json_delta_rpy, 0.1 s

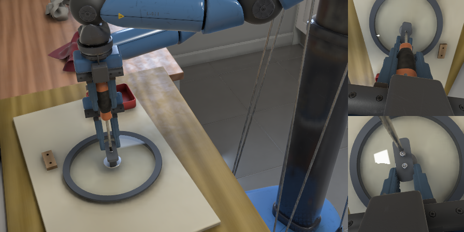R 527 -219 64, 29 51 -81, 87 -49 0, 26. L 546 -188 221, 0 2 -100, 86 -51 -1, 29. Base. Camera 972 492 801, -54 -57 -62, -72 69 -1

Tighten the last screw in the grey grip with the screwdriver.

{"right": {"grip": 0.00}, "left": {"grip": 0.21}}
